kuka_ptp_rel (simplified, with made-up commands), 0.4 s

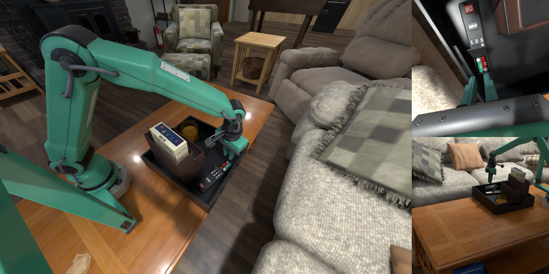R joints 46 30 92 54 -34, 353 -370 122, 4 -4 -100, 22 98 -3, 17. Camera 44 -475 584, 54 38 -75, 57 -82 0

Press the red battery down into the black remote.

PTP_REL {A1 0.07, A2 -5.34, A3 1.54, A4 0.43, A5 -0.05}
GRIP(60.2)
